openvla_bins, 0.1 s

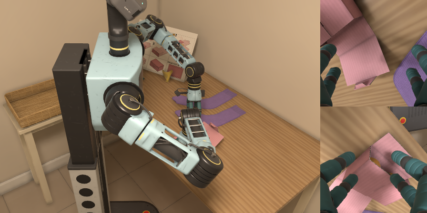R 119 195 1314, 2 70 71, -99 -9 12, 46, tips 18 -32 131, 19 31 131, -19 32 131, -19 -31 131. L 160 38 1474, 2 91 41, -3 -40 91, 98, tips 19 57 131, 19 -57 131, -19 -57 131, -19 57 131. Base. Camera 1032, 3 -79 -61

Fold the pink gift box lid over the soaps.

124 130 124 126 116 104 104 128 128 128 128 128 128 128 128 128 128 128 128 142 127 129 130 148 144 225 128 128 128 128 128 128 128 128 128 128 128 128 128 128 128
